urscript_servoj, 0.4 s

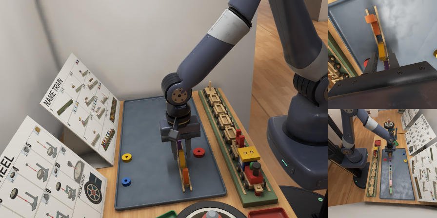R joints -6 37 97 -1 46 94, 477 42 56, 0 -1 -100, 100 4 0, 28. Torso joints 448. Base. Camera 518 661 601, -1 -85 -52, -99 7 -10
servoj([-0.1043, 0.6406, 1.6866, -0.0100, 0.8095, 1.6395])
rq_move(189)
set_torso([0.448])
set_base([0.000, 0.000, 0.0000])

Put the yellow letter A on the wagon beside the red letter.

servoj([-0.1020, 0.6472, 1.6921, -0.0036, 0.7911, 1.6413])
rq_move(240)
set_base([0.000, 0.000, -0.0003])
